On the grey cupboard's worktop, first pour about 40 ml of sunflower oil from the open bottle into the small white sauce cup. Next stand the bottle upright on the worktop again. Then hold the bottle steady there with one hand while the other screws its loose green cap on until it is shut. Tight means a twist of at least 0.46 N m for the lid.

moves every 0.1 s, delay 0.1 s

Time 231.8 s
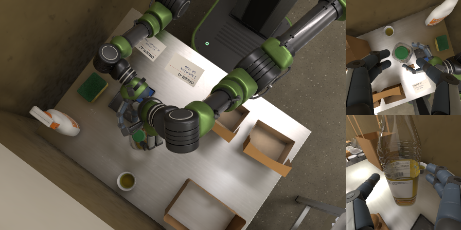C583 R471781282515523404401500485102t500439645i512558647m488558647e498799394 L477736274468593480451502587055t500537645i512464646m488466646e555737314

R497491526t500501500i500501500 L507490509
R499495513 Lt500501500
L503498501
hold
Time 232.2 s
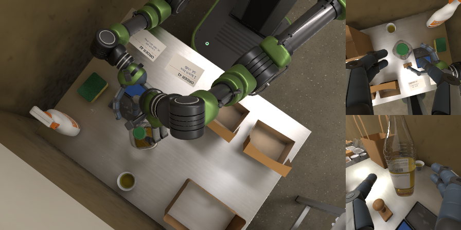C583 R470778291515523404401500485109t500436645i512562646m488563646e498801399 L478733276470593477444502583061t500539645i512461646m488461647e554739315

hold
hold
hold
R502499500
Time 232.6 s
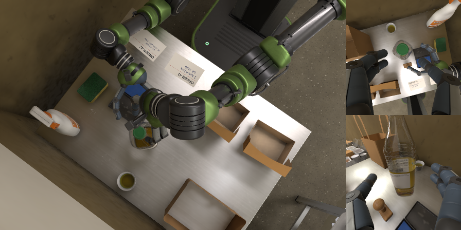C583 R470778291515523404401500485108t500436645i512562646m488563646e498801399 L479733276470593477444502583062t500540645i512461646m488461647e554739315

R503499499
hold
hold
hold
